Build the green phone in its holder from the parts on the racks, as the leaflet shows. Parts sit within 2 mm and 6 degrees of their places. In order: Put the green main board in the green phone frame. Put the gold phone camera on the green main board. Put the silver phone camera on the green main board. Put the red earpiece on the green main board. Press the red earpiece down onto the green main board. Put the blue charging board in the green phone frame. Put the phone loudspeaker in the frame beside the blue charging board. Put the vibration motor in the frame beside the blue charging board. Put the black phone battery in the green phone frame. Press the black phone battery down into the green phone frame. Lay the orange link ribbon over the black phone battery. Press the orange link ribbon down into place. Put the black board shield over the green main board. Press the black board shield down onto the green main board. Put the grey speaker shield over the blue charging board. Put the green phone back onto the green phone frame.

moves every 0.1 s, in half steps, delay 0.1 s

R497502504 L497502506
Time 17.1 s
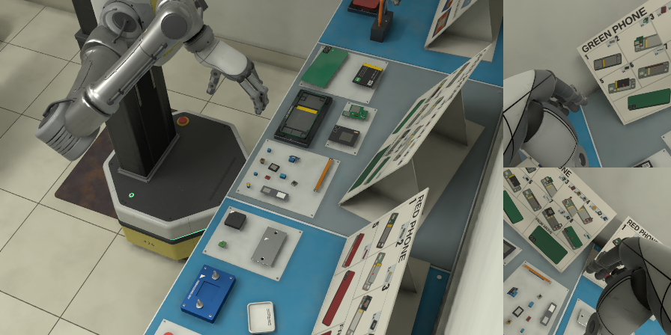C551 R475748505499600500590501456104t509490633i525612635m507613635r489613631e383741484 L558746584501600501410500544104t509510633i525388635m506387635r489387631e539737675

Li499500500m500502500
R496500501 Li497500500m499521498r499511501
Li494500500m499547484r499545493
Li493500500m500557458r500563468
Lm501540455r501552444
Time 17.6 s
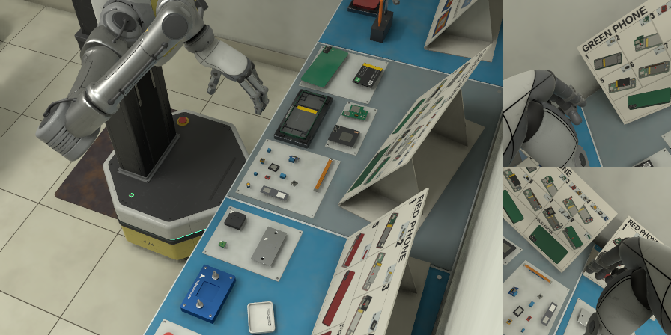C551 R475748505499600500590501456104t509490633i525612635m507613635r489613631e383741484 L558746584500600501410500543087t509510633i520388635m505426625r487420629e539737675

Lm501516469r502523451
Lm501504488
Lm500501493r500499492
Lt500498500i499500500m500500495
L498504502500502500500t500499500i500499500
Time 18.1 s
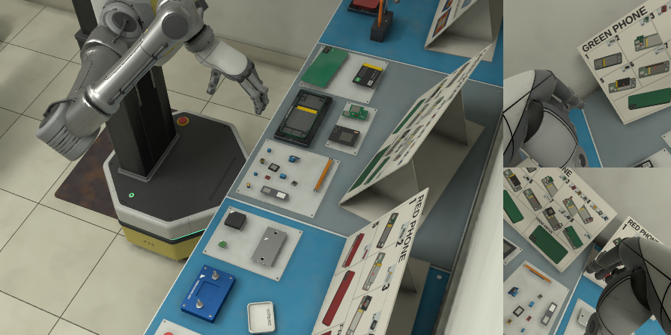C551 R475748505499600500590501456104t509490633i525612635m507613635r489613631e383741484 L558746584500600501410500543073t509510633i517389635m507453582r489457572e539737675

L496508499500506500500t500499500i500501500e501508492
L495518495500512500500
L493528491498520500500t500499501i500499500
L492540485498526500500t500497501i499497499
L490546482500530500500t500492502i500502501m500500498r500500499
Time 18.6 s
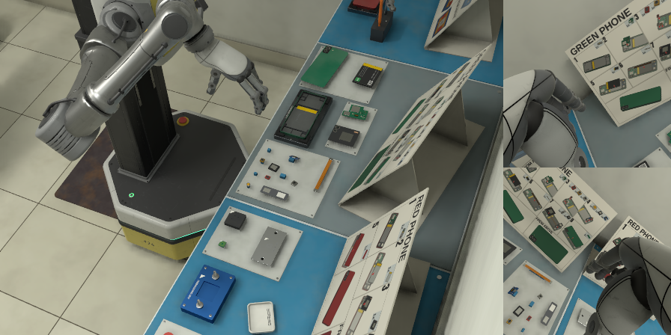C551 R475748505499600500590501456104t509490633i525612635m507613635r489613631e383741484 L557751582501600500416501554069t509508633i517393636m506453581r489456571e540739677

L488548482500532502500t500498500i500499500m500500499r501500500
L488548482498534502500t500498499i500501499e505544495
L490548482498534500500t500499499i500502499m500500501
L490548482498534500500t500499500i500502500
L490548482498532502500t500488501i500512501m500500499r499500498
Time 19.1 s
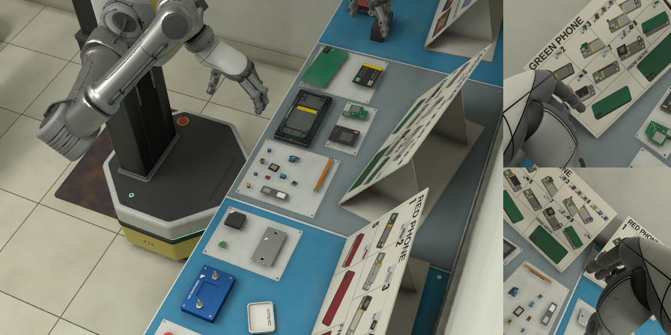C551 R475748505499600500590501456104t509490633i525612635m507613635r489613631e383741484 L555764576501600501436500577062t510503634i516396635m506453580r490456571e541748679

L490548482500532502500t500498500i500502500m500500501r499500500
L490548482500534500500t501498499i500502499
L490548482498534500500t500501500i500499500m500500501
L490548482498532502500t500489501i500511501m500500498r500500499
L490548482498532502500t500498500i500502500m500500499r501500500
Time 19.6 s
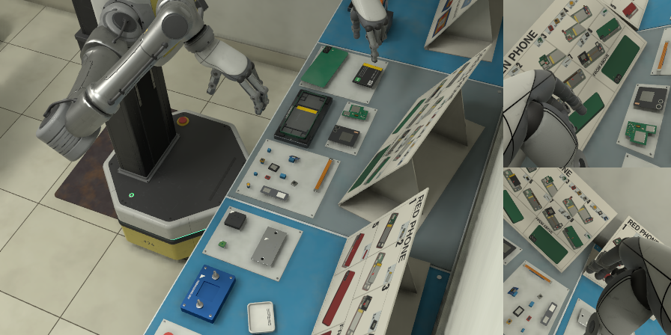C551 R475748505499600500590501456104t509490633i525612635m507613635r489613631e383741484 L554777570501600500464500593054t511498634i516401636m506453581r489456571e541758678

L491550480498532500500t500499499i500501499
L491550480500534500500t500500499i500499498m500500501r500500501
L490548482500534500500t501497498i500503497
L490548482498532500500t500497500i500503500
L490548482498532500500t500489500i500511499m500500498r500500498
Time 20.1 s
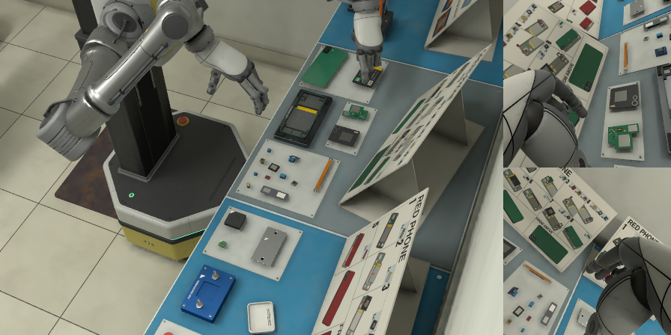C551 R475748505499600500590501456104t509490633i525612635m507613635r489613631e383741484 L552791564501600500495500600045t512492633i516407634m506453580r489456571e541766675

L490546482500532500500t501497497i500503497m501500500r500501500
L489548480500532500500t501498495i500501495m500500501
L489546480500532500500t500501495i500499495m500500501r500500501
L490540484500528500500t501498495i500501496
L493532489500522500500t500495499i500505499m500500499r500499499
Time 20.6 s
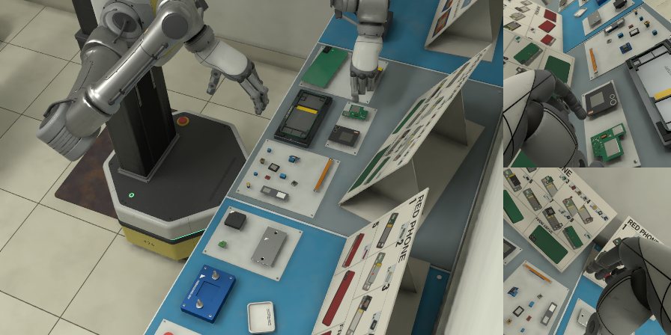C551 R475748505499600500590501456104t509490633i525612635m507613635r489613631e383741484 L550804558501600500525500597037t513486628i516413629m507453580r489457571e539772668

L495522493498516500500t500500499i500501499m500499500r500499500
L494514497498510500500t500500501i500501500m500499500r500501500
L498506502500506500500t500496500i501504499m500500498r500500499
L498502502t500500499i500499500m500501500r500501500
Lt500497499i500502499m500501500r500500499
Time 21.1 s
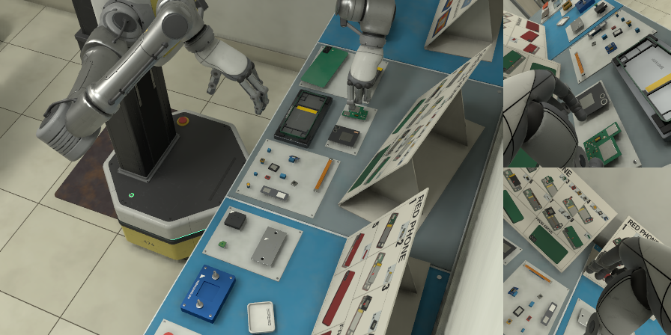C551 R475748505499600500590501456104t509490633i525612635m507613635r489613631e383741484 L549808556500600500537500593031t514482627i517418627m507453579r489456570e538775664

Lt500502498i499497499m500500501r500500501
hold
hold
L497500506
hold
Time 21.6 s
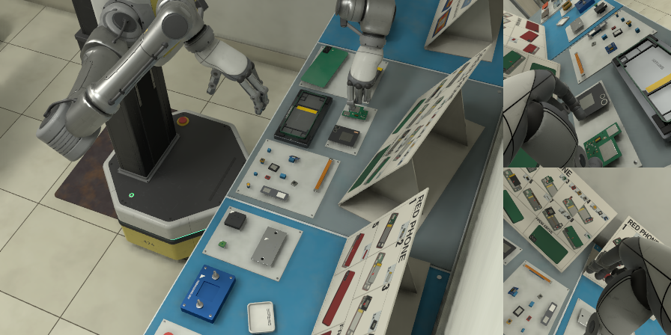C551 R475748505499600500590501456104t509490633i525612635m507613635r489613631e383741484 L549808556500600500537500593034t514484625i516415626m507453580r489457571e538775664

L497500506
hold
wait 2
L497502504t500500499
L498506502t500499498i500502498
L498514502t500498500i500502500
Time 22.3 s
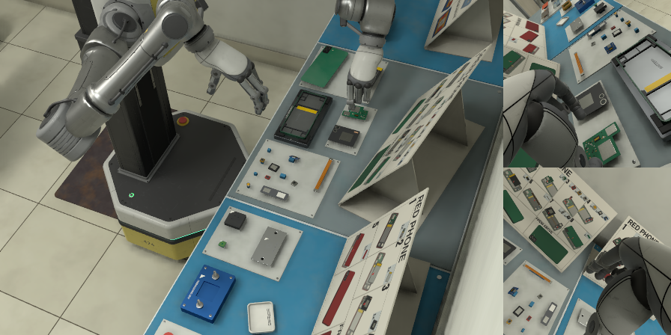C551 R475748505499600500590501456104t509490633i525612635m507613635r489613631e383741484 L549809557500600500537500593034t514484625i516415626m507453580r489457571e538775664

L498520502t500494500i501507499m500500499r500500498
L498524502t500498498i500503498m500500501r501500500
L498526502t500498498i500503498m500500501r500500501
L496522501i500501499r500500501e493510477
L496516501t500498500i500502500
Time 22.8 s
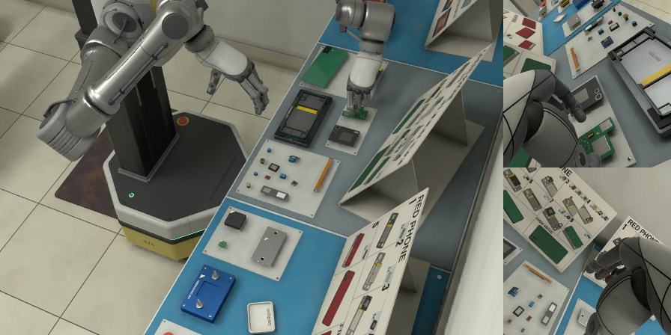C551 R475748505499600500590501456104t509490633i525612635m507613635r489613631e383741484 L549814556500600500537500593027t515480622i517420623m507453580r490457571e537778664

L498510502t500497500
L498506502
Lt500498499i500503499m500500499
Lt500495499i501506499m500500497r500500497
Lt500499500i500499500m500501500r499500500
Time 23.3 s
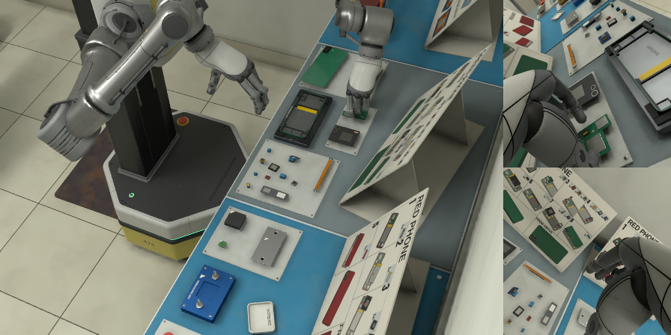C551 R475748505499600500590501456104t509490633i525612635m507613635r489613631e383742484 L549817556500600500537500593023t515477622i517423623m507453580r489457571e537779664

Li500497501m500500501r500500501
hold
L499502504t499505500i499496500
Li499496500
L498504502
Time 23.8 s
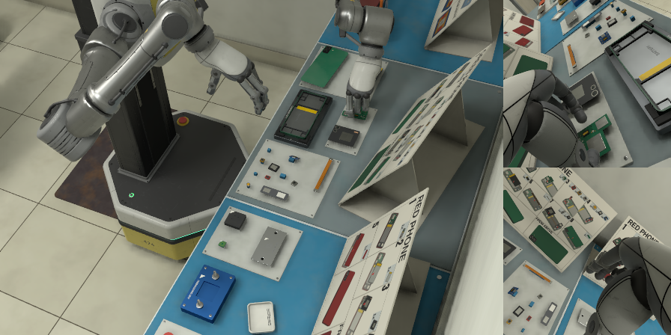C551 R475748505499600500590501456104t509490633i525612635m507613635r489613631e383742484 L549817556500600500537500593023t515477622i517421624m507453580r489457572e537779664

L498506500500498500500
L498508500
L498510502
L497510504
L500506502
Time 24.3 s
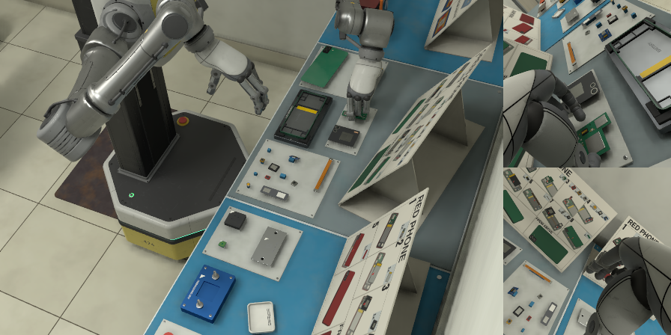C551 R475748505499600500590501456104t509490633i525612635m507613635r489613631e383742484 L549819555500600500536500593028t515480622i516418624m507453580r489456572e537780664

L500504502
hold
L497502504
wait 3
Lt501496500i501504500
Lt501495500i501505500
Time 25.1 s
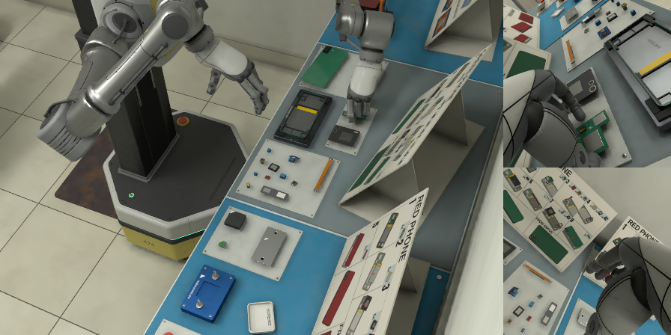C551 R475748505499600500590501456104t509490633i525612635m507613635r489613631e383742484 L549820555500600500536500593028t515480622i516418624m507453580r489456572e537781664

Lt501495500i501505500
Lt500499500i500501500
Lt500497499i500504498m500500498r500500498
Lt500496499i500505498m500500496r500500497
Lt500495499r500500497
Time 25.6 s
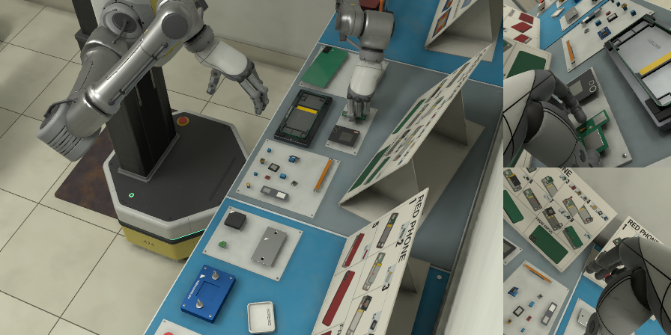C551 R475748505499600500590501456104t509490633i525612635m507613635r489613631e383742484 L549820555500600500536500593023t515477622i517423623m507453579r489456570e537780664

Lt500495499m500500497r500500497
Lt500495499m500500497r500500497
Lt500495499m500500497r500500497
Lt500495499m500500497r500500497
L497500504t500495499m500500497r500499497
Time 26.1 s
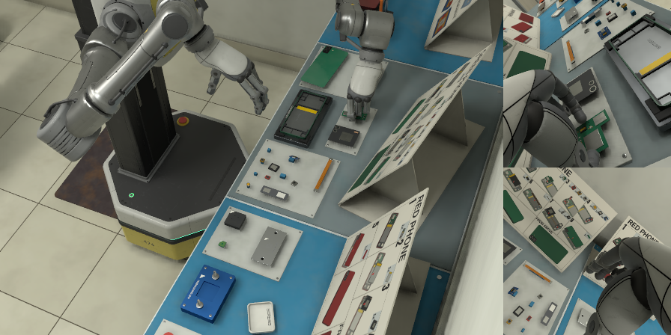C551 R475748505499600500590501456104t509490633i525612635m507613635r489613631e383742484 L549820555500600500536500593023t515477622i517423623m507453574r489456565e537780664

L498496502
L498492502t500495499m500499498r500499498
L497488504
L497486504
L498482502
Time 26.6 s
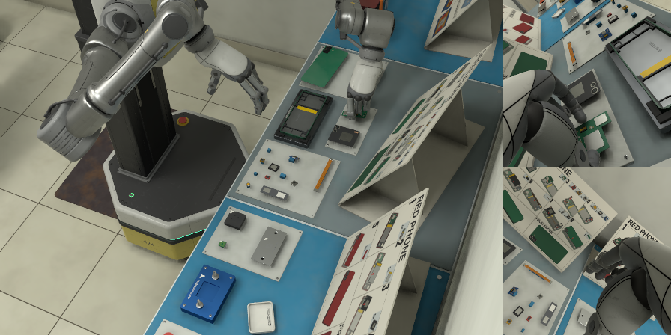C551 R475748505499600500590501456104t509490633i525612635m507613635r489613631e383742484 L549818555500600500536500593023t515476622i517423623m507452570r489455562e537780664

L498480502
L497482504
L497484504
L497486504
L497490504
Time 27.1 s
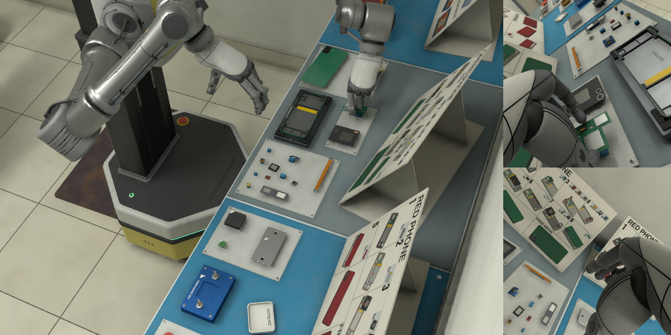C551 R475748505499600500590501456104t509490633i525612635m507613635r489613631e383742484 L549813555500600500536500593023t515476622i517423623m507452570r489455562e538777664

hold
hold
hold
L491500505500502500500
L485500508502502500500
L472500512504502501500
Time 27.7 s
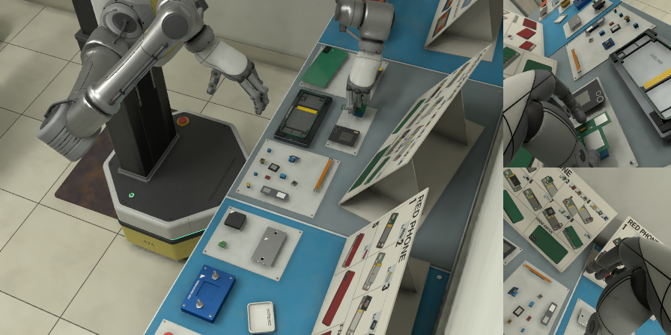C551 R475748505499600500590501456104t509490633i525612635m507613635r489613631e383742484 L548812556500600500537500593023t515476622i517423623m507452570r489455562e538777664

L459498518504504503500
L451498521504504503500
L446500523
L442500524504504501500
L442498524504504503500e498504498
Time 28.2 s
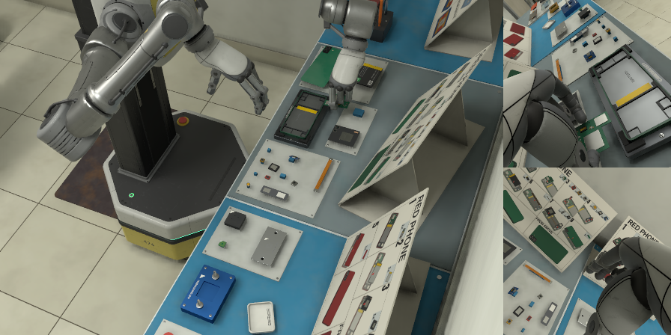C551 R475748505499600500590501456104t509490633i525612635m507613635r489613631e383742484 L536812560499600503539497592023t515476622i517423623m507452570r489455562e538778667

L442500524504504503500
L444504522504504503500
L455510518504504503500
L470514512504502503500
L481512507
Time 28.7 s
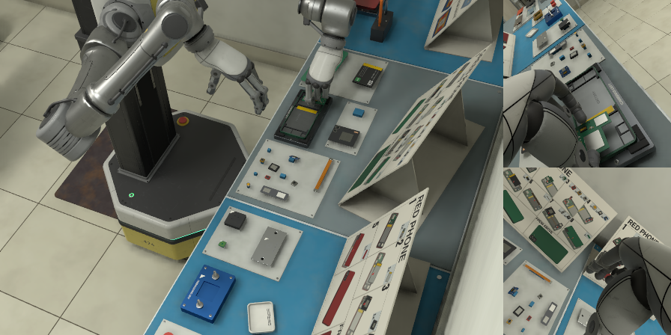C551 R475748505499600500590501456104t509490633i525612635m507613635r489613631e383741484 L523813566498600506542495590023t515476622i517423623m507452570r489455562e538779671

L487508506
L493504505
L497502504
hold
Lt500495499m500500499r500499500
Lt500495499
L498502502502502500500t500495499
